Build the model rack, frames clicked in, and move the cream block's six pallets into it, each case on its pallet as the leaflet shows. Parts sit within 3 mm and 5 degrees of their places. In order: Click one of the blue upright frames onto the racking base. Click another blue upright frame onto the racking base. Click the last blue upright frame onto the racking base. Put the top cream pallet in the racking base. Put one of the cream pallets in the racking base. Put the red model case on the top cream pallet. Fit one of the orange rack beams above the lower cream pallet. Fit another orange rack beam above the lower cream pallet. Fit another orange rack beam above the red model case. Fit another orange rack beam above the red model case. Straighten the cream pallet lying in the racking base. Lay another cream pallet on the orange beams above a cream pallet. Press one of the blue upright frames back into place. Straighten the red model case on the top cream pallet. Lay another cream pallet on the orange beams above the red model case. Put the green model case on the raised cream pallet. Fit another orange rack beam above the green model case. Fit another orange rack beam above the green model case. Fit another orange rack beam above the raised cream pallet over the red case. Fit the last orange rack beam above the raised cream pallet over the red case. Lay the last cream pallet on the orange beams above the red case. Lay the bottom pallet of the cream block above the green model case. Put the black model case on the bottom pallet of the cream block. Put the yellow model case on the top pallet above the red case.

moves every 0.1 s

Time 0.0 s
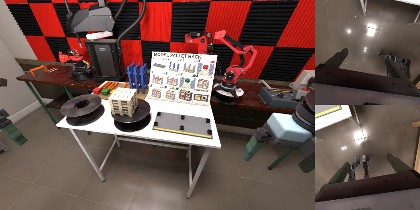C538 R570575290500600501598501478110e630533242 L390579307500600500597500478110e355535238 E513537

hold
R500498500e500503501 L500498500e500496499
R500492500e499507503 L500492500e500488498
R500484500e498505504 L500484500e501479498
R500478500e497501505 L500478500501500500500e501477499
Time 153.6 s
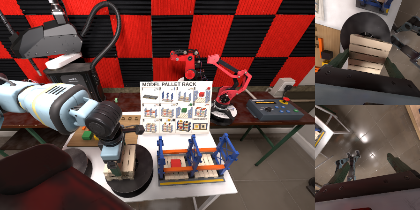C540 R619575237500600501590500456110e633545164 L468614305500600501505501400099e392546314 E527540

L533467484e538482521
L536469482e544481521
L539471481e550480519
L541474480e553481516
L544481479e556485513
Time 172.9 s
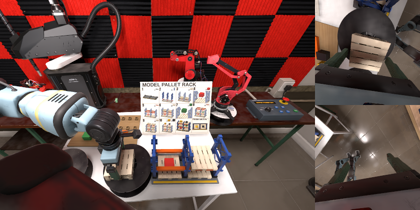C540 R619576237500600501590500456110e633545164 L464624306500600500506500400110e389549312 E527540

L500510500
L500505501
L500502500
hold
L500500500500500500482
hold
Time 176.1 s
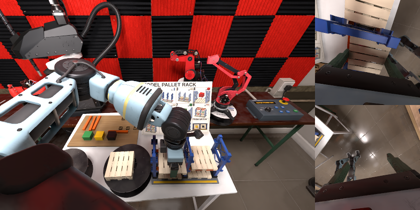C540 R619576237500600501590500456110e633545164 L514623309500600500501500400099e443546329 E527540

L499510520
L499510511
L499506505
hold
hold
hold
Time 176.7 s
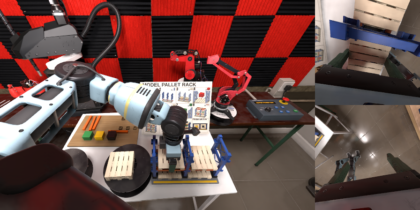C540 R619576237500600501590500456110e633545164 L514627313500600501501501400099e441548330 E527540

hold
L500503499
L500506499500500501500
L500506499
L500504500500500500511
hold
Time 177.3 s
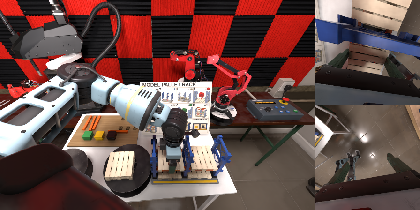C540 R619576237500600501590500456110e632545164 L514629313499600501501501400105e442549330 E527540

hold
hold
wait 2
L500489500
L500476500e498484500
L500465500
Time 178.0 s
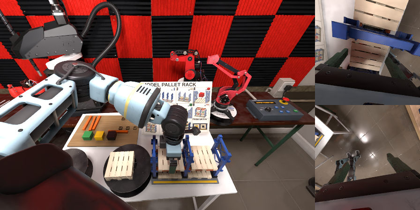C540 R619576237500600501590500456110e633545164 L514624313500600501501501400110e441546329 E527540

L500458499
L500453500
L497455501500499500460e492475497
L483465508500494500460e480480496
L468478516500487501460e465489496
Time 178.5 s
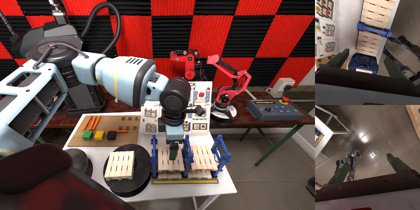C540 R619576237500600501590500456110e632546165 L511602314500600501505501400096e435534328 E527540

L458489521499483501460e455498495
Re500501501 L455496521499482500500e452502492
L454498521500482500500e452501488
L455500521500482500500e455503486
L454507520500482501500
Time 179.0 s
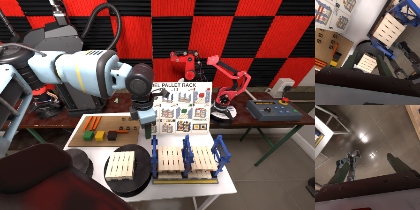C540 R619577238500600501590500456110e633546165 L487599326499600500537501407056e410534323 E527540

L454509519500482501500
L455510518500482501500
L455516517500481501500
L456519516500481501500
L456520515500482500500e470510478
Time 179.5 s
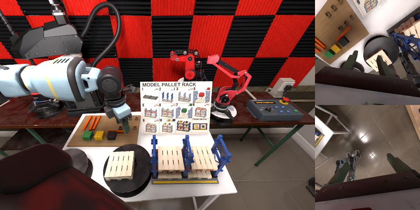C540 R619576237500600501590500456110e632545164 L462605335498600500567501426056e389541312 E527540

L456521515500482500500
L456520516500482501500
L456521515500482501500
L456521515501481501500
L455521515500481501500
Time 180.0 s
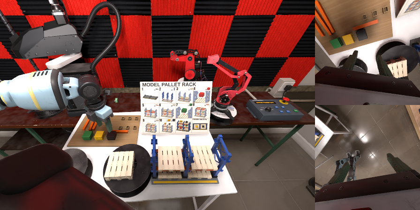C540 R619576237500600501590500456110e632545164 L438617343498600499589501453056e376547299 E527540

L455520515500482500500
L456520514500482500500
L456521514501482501500
L457521514501482501500
L461521513500484500500
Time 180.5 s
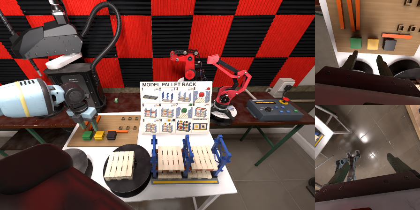C540 R619576237500600501590500456110e632545164 L414628351498600499599502486056e370550292 E527540

L471523510500488500500
L482524506500492501500
L491519503
L497514501501499500500
L500508500
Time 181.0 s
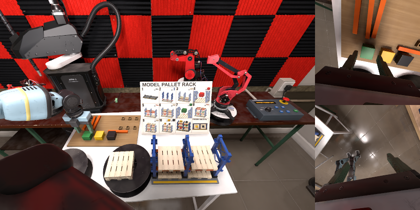C540 R619576237500600501590500456110e632545164 L404639353498600498600502499056e371551293 E527540

hold
hold
hold
hold
L499509501
L499518502501500499500
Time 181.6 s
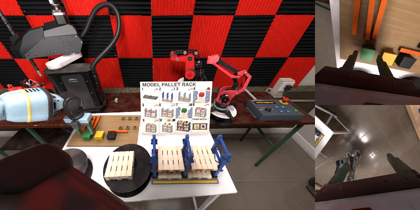C540 R619576237500600501590500456110e632545165 L404642354498600499600502499056e371551293 E527540

L500519501
L500514501e504499506
L500508500
hold
hold
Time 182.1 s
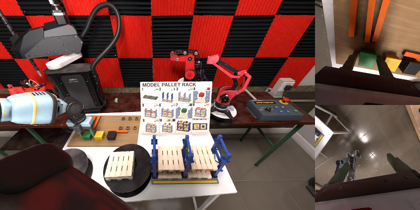C540 R619576237500600501590500456110e632545164 L404648354499600499600501499056e373552296 E527540

L499500500500500500476
L500500500
hold
hold
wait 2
L500488500500500500490
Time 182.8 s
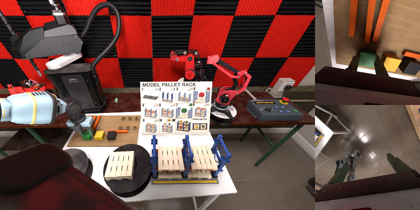C540 R619576237500600501590500456110e633545164 L404648354499600499600501499039e373552296 E527540

L501476499
L509468498
L519466496
L533471495
L543478493
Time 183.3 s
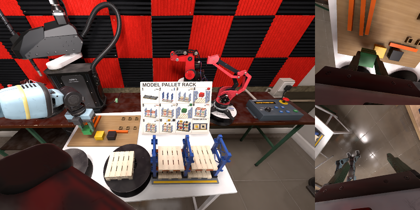C540 R619576237500600501590500456110e633545165 L412632353499600500600501499039e371550293 E527540

L549481491
L550481491
L550481491e518492522
L549481492e519489522
L549481492500499500500
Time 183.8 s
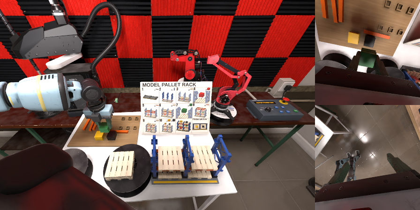C540 R619576237500600501590500456110e633545164 L439621348499600500600501499039e379547303 E527540

L549482491
L549481491
L550482491
L549481491e533488522
L549481491e537487521
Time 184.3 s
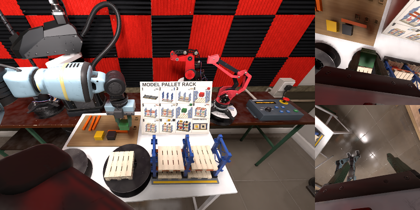C540 R619575237500600501590500456110e633545164 L466611343498600500600502501039e395541316 E527540

L549482491e538488519
L550484490e540487517
L550485489
L550484488
L550486487
